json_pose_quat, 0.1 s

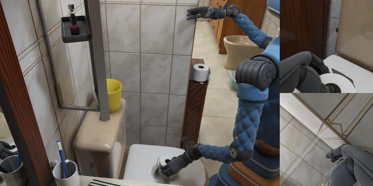R 576 -24 1230, -9 99 -6, 99 9 -4, 96, tips 17 -13 122, 29 106 124, 6 107 125, -18 107 121. L 333 395 520, 63 13 -77, 21 -98 0, 20, tips 16 -28 123, 25 -64 124, 6 -65 124, -14 -62 120. Camera -306 1072 1629, 65 -51 -56, -62 -79 0
{"right": {"position": [0.576, -0.024, 1.230], "rotation": [0.517, -0.502, -0.528, -0.450], "gripper": 0.096, "thumb": [0.017, -0.013, 0.122], "index": [0.029, 0.106, 0.124], "middle": [0.006, 0.107, 0.125], "ring": [-0.018, 0.107, 0.121]}, "left": {"position": [0.333, 0.395, 0.520], "rotation": [0.034, -0.935, -0.098, -0.339], "gripper": 0.020, "thumb": [0.016, -0.028, 0.123], "index": [0.025, -0.064, 0.124], "middle": [0.006, -0.065, 0.124], "ring": [-0.014, -0.062, 0.120]}}

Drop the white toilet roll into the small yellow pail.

{"right": {"position": [0.577, -0.024, 1.230]}, "left": {"position": [0.328, 0.393, 0.519], "rotation": [0.035, -0.934, -0.097, -0.341], "gripper": 0.005, "thumb": [0.021, -0.059, 0.111], "index": [0.024, -0.047, 0.118], "middle": [0.006, -0.056, 0.120], "ring": [-0.014, -0.059, 0.119]}}
